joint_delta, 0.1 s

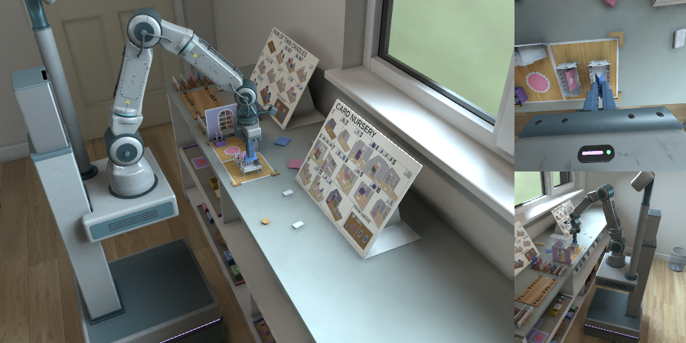R joints 3 15 -16 122 6 44 -21, 445 -118 802, 0 0 -100, -4 -100 0, 6. Torso joints 342. Base. Camera -83 -1432 1710, 32 76 -57, 91 -42 -5

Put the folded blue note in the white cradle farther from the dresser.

R502508502504503489497497 B500500500
